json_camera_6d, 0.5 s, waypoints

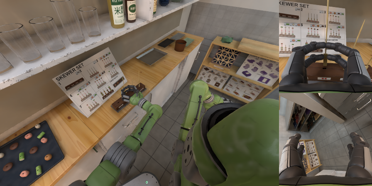R 472 110 659, 74 53 41, -66 70 29, 126, tips 18 -74 147, 18 74 147, -18 74 147, -18 -74 147. L -101 -23 759, -73 -51 45, 68 -58 46, 0, tips 18 7 131, 18 -6 131, -18 -11 131, -18 12 131. Base. Head -26 48. Camera 668, 0 -66 -75
{"right": {"position": [0.472, 0.110, 0.659], "rotation": [0.130, 0.480, -0.868, -0.658, 0.696, 0.286], "gripper": 0.126, "thumb": [0.018, -0.074, 0.147], "index": [0.018, 0.074, 0.147], "middle": [-0.018, 0.074, 0.147], "ring": [-0.018, -0.074, 0.147]}, "left": {"position": [-0.101, -0.023, 0.759], "rotation": [-0.030, -0.641, -0.767, 0.679, -0.575, 0.455], "gripper": 0.000, "thumb": [0.018, 0.007, 0.131], "index": [0.018, -0.006, 0.131], "middle": [-0.018, -0.011, 0.131], "ring": [-0.018, 0.012, 0.131]}, "base": [0.000, 0.000, 0.000], "head": [-0.453, 0.845]}

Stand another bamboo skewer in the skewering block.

{"right": {"position": [0.472, 0.110, 0.659], "rotation": [0.130, 0.480, -0.867, -0.658, 0.696, 0.287], "gripper": 0.126, "thumb": [0.018, -0.074, 0.147], "index": [0.018, 0.074, 0.147], "middle": [-0.018, 0.074, 0.147], "ring": [-0.018, -0.074, 0.147]}, "left": {"position": [-0.103, -0.013, 0.764], "rotation": [-0.099, -0.586, -0.804, 0.672, -0.635, 0.380], "gripper": 0.000, "thumb": [0.018, 0.003, 0.129], "index": [0.019, 0.001, 0.128], "middle": [-0.018, 0.004, 0.121], "ring": [-0.018, -0.007, 0.117]}, "base": [0.000, 0.000, 0.000], "head": [-0.452, 0.845]}
